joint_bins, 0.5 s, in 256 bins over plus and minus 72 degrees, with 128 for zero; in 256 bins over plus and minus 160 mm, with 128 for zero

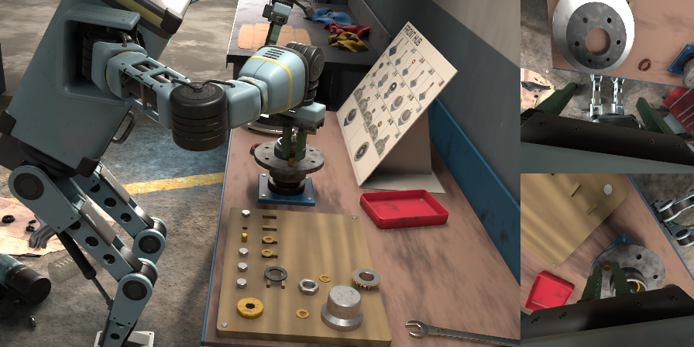R joints 113 56 -78 114 -90 98 -2, 468 -273 108, 0 0 -100, -86 51 0, 20. L joints 138 57 -95 110 -56 92 -123, 420 227 209, -23 -27 -94, 5 -96 27, 110. Torso joints 380. Base. Camera 346 -1474 654, 4 89 -45, 100 -1 7

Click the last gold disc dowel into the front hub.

124 152 132 137 129 127 113 64 128 128 128 128 128 128 128 255 128 128 128 128
